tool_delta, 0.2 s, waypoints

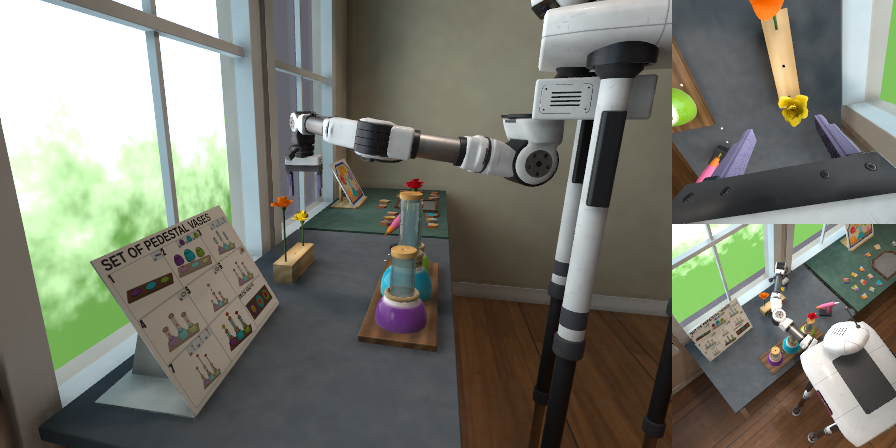R -101 231 1270, 2 100 4, -97 1 22, 82. Base. Camera 1255, 0 26 97, 100 0 0

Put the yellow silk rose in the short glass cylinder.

R498518518499500498500
